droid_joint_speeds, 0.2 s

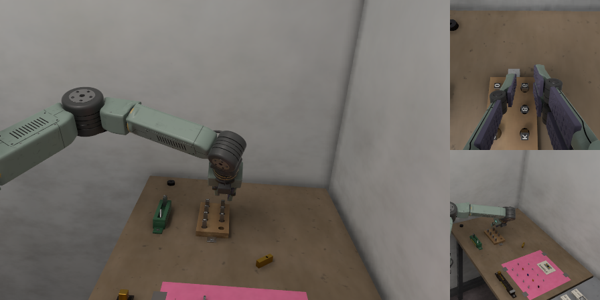R joints -75 107 98 89 112 98 -111, 680 447 873, -11 66 -75, 99 16 0, 24. Torso joints 574. Base. Camera 823 -473 1355, -15 92 -36, 98 19 7

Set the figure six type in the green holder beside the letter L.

[0.01, -0.07, 0.07, 0.02, 0.06, -0.05, -0.06, 0.80, 0.000, 0.000, 0.000, 0.00]
